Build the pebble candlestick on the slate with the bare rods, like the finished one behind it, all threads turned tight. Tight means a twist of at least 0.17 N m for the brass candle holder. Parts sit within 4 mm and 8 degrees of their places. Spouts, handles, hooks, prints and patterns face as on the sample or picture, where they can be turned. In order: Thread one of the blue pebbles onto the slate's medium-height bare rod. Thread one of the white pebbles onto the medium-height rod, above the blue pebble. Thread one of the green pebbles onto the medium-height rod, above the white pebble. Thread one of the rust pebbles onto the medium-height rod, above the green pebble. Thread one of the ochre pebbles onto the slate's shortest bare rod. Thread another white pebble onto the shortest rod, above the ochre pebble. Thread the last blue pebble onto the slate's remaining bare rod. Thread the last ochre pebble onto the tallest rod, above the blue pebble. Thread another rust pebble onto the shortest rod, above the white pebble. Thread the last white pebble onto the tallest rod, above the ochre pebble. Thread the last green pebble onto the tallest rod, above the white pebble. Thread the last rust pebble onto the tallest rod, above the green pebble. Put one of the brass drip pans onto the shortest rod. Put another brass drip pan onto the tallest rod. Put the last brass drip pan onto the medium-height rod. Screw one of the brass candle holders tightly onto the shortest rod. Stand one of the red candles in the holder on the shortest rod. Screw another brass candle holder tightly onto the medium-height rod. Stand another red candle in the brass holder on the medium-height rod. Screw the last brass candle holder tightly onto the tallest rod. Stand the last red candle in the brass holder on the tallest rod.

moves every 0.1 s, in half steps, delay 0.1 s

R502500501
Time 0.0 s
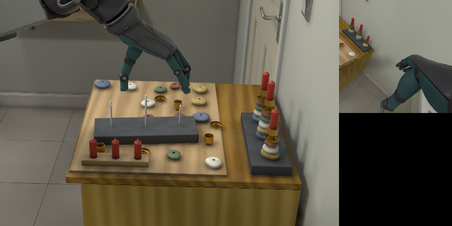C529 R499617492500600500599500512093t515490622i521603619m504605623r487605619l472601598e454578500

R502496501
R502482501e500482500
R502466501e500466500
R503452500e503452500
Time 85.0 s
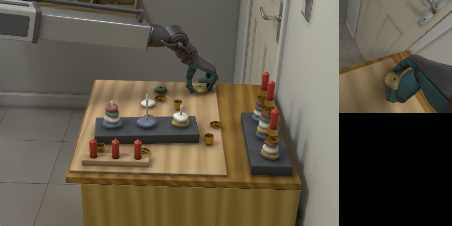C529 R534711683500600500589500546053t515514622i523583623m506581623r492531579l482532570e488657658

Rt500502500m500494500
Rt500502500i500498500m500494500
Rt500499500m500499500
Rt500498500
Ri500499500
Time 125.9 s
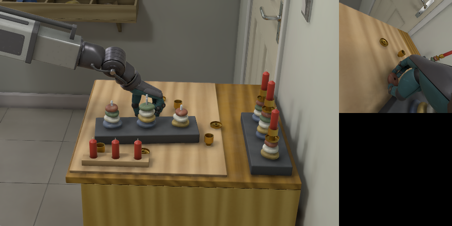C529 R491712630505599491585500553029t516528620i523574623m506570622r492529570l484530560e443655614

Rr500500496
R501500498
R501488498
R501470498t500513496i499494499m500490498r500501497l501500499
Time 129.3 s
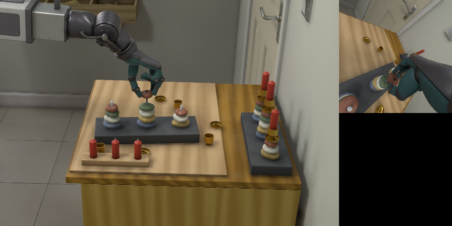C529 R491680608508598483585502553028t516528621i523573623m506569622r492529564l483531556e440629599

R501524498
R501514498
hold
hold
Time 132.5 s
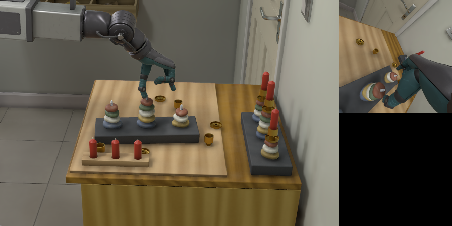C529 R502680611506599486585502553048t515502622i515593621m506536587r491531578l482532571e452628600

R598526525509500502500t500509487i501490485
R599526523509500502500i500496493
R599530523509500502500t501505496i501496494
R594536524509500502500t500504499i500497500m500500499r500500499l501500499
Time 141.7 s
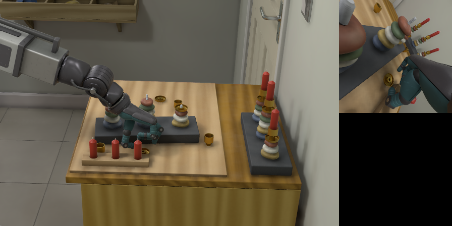C529 R490709581509596474594500534028t516515607i516580607m506536587r492532578l482532570e436653585

R503516500t500502499i500499498
R501530498t500503500i500497500m500500499
R501532498t500501500i500499499m500500501
R501524498t500501500i500500499
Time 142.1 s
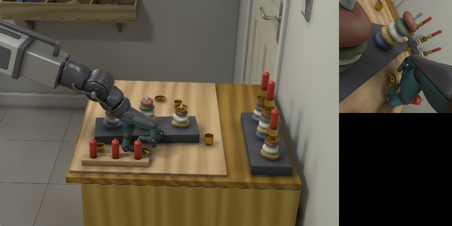C529 R490713581509596474594500534025t516517607i516578606m506536586r492532578l482532570e437656585

R503520500m500500501
R501516498
R501510498
R501510498
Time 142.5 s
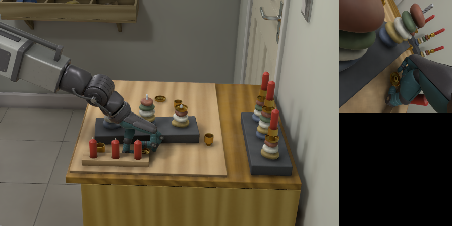C529 R490716581509596474594500534025t516518606i516579605m506536587r492532578l482532570e437659585

Rt500499500
Ri500499500
Rt501501499i500498500
Rt501504498i501495500
Rt501504498
Rt501504499
Rt501505499
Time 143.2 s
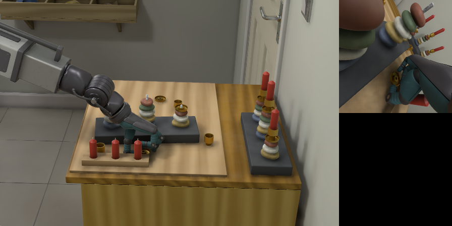C529 R491716581510596474594499534020t517521605i516578604m506536587r492532578l482532570e437659585

Ri500496501
Rt500503500
Rt500502500
R498508499
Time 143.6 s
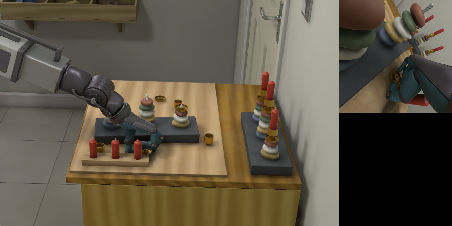C529 R491716581510596474594499534016t517526604i516578605m506536587r492532578l482532570e437659584

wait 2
Rt500501500
hold
Rt500497500i500499500
Rt500499499i501496499m500499498r500499498l501500499
Rt500501499i501495499m500498496r500499496l501499496
Rm500498496r500499496
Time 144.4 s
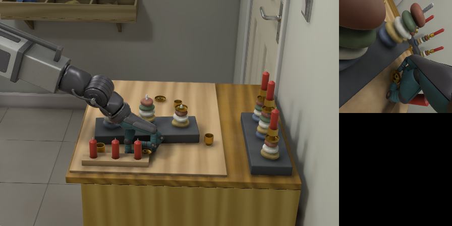C529 R491716581510596474594499534016t517526604i516577604m506536586r492531577l482532569e437659584

Rm500498496r500499496l501499496
Rm500498496r500499496l501500496
Rm500498496r500499496l501500496
Rm501499496r500499496l501500496
R498504499m501499496r500499496l501500497
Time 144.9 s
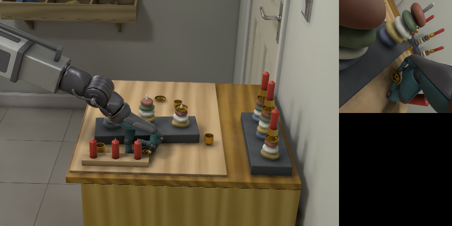C529 R491716581510596474594499534013t517527603i517576604m506533581r492530572l483531563e437659584

R498494499m500499496r500499496
R500480500m500500497r500500496
R503458500
R503438500i500499500m500501499r500501498l500500501
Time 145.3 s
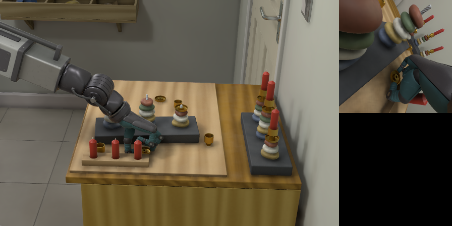C529 R490714581510596474594500534012t517526604i517575604m507532575r492529568l483531559e437658584

R502420501m500501501r500501500l500500503
R501408508m500501502r500500501l500500504
R503406524m500501503r499500501
R503414542
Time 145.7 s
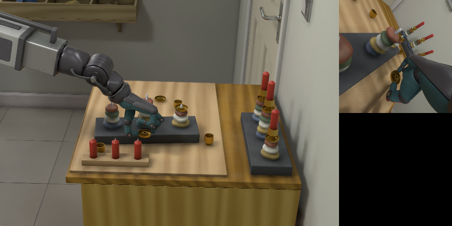C529 R490701582509596474594500534013t517526604i517575605m507533575r492530568l483531560e436644585

R503428564i500498500
R502444576t500502500l501500501
R503462582i500497499m500500498r500500498l501500500
R504476575t500503499i500496499m500499497r500500497l501500499
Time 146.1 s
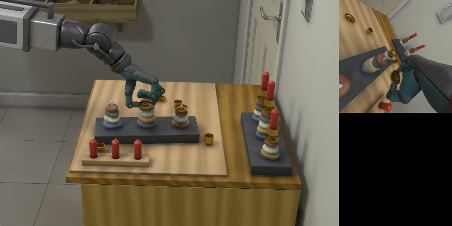C529 R490683594509596474594500534013t517526604i517575605m507534578r492529570l483531562e436632595

R504496554m500499497r500500496l501500498
R502510531i500497499
R501512514t500501500i500499500m500501500r500500499l501500501
Rm500501502r500500501l501500503
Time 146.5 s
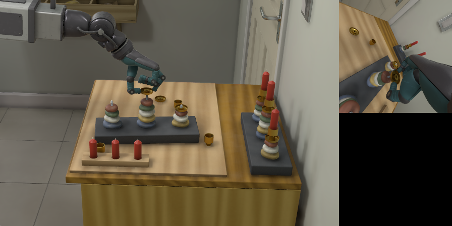C529 R491681606509596474594500534012t517526604i517575605m507533575r492529567l483531560e436630605

hold
Rm500500502r500500501
R501500498501500498500
R503502500503500497500i500498499m500500502l500501502
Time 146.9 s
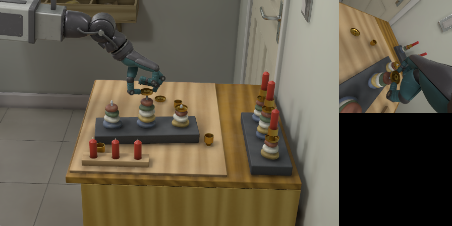C529 R491681607509596474594500534013t517526604i517575605m507534576r492529569l483531562e436630605

R503504500504500495500
R501506498
R501506498
R501506498
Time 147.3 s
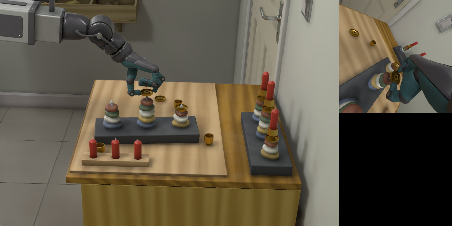C529 R491682607512596476594497534013t517526604i517575605m507533578r492529570l482531563e435631605

R501506498
R501506498
R503506500
hold
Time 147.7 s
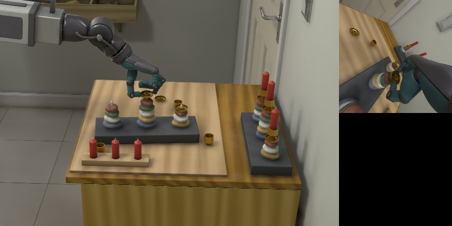C529 R491683607512596476594497534013t517526604i517575605m507533578r492529570l482531563e435632605

hold
hold
R501510498
R501518498500498500500
R501514498
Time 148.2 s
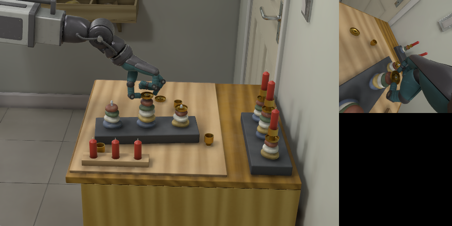C529 R491685607512596476594497535013t517526604i517575605m507533578r492529570l482531563e435633605

hold
hold
Ri500499500
R500498500t500501500r499500500
Rt500499500i500501500r500500501l500500501
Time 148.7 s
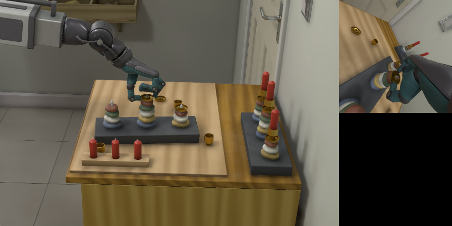C529 R491686607512596476594497535013t517526604i517575605m507533578r492529570l482531563e435635604

R503494500r501500500l500500499
R503482500502498501500t500499500i500501500r500500499l500500499
R503472505503496503500t499496502i499503500m500501502r500500501l500500502
R506482532505494504500t499491503i499506505m500502505r499501504l500501505
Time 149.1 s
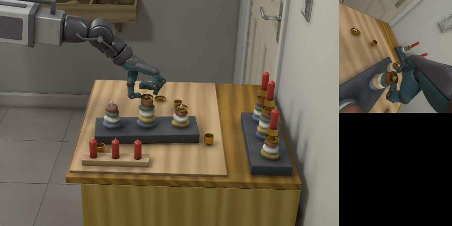C529 R491683607512597477593497536015t517525604i517576605m507534578r492529570l482531562e435633604

R514500563506490505500t498489504i498507507m499502506r499500504l500501505
R517522584508486507500i499504504m499502505r499501503l500500504
R517536590510482506500i500501500m500501504r500501503l500501504
R519544591512482508500
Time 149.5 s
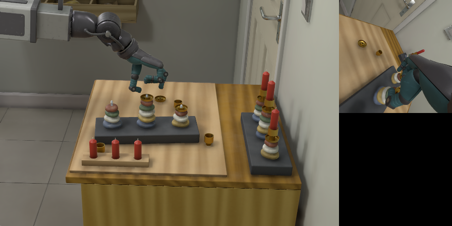C529 R493685621509598482590499543030t515514609i515583611m506536585r491530576l482532568e439632611

R519546588512482508500i500499499m500500501r500501502
R517546590513480509500
R517546590513480509500
R519548591512480508500
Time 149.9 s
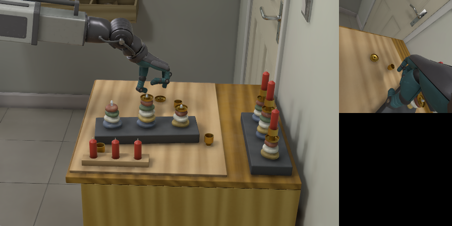C529 R496694640505599491583501555031t515513609i515582609m506536586r491532578l482533570e447639621

R517548590512482508500
R517546581510486506500
R515544571509488505500
R510536549506492502500
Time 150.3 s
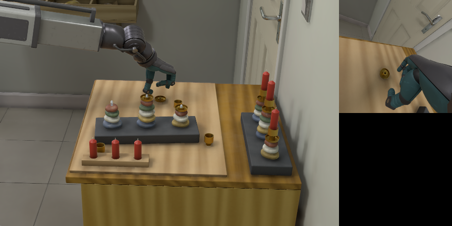C529 R500704659501600498576501565031t515513609i515582609m506536586r491532578l482533570e456648631

R506530529504496501500
R504516511
hold
hold
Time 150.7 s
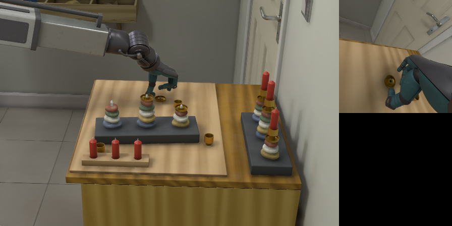C529 R501709665500600500574500567031t515513609i515582609m506536586r491532578l482533570e459653636

R501500498
hold
R501508498t501504498i501497496
R501522498t500503500i500497500r500499499l501500500
R501532498t500501499i500499499l501500501
R498528499t500500499
